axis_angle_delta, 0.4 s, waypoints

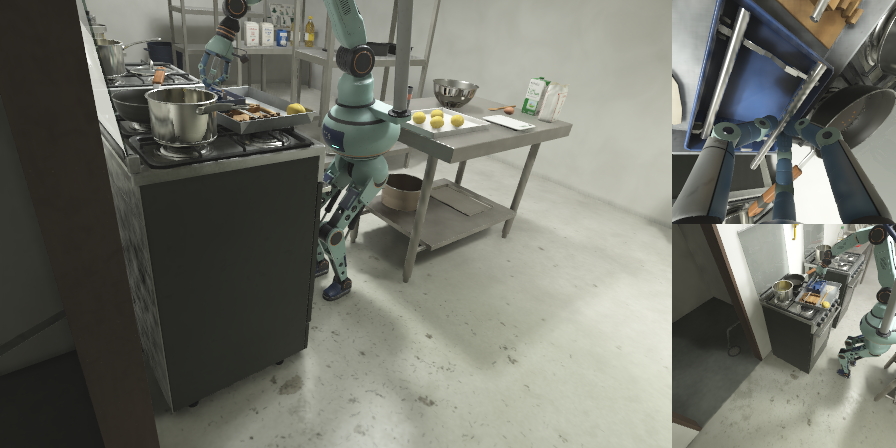R 543 -46 1010, 41 5 -91, 91 11 41, 5, tips 0 -17 146, 5 5 146, -7 5 145. Base. Camera 1078 1317 1314, -56 -67 -49, -80 60 10

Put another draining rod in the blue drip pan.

position: 0.1 0.0 -1.2; rotation: -0.34 0.94 0.00 0.5; gripper: 0.0; thumb: 0.0 1.0 -0.4; index: -0.9 -0.7 -0.6; middle: 0.9 -0.6 -0.5
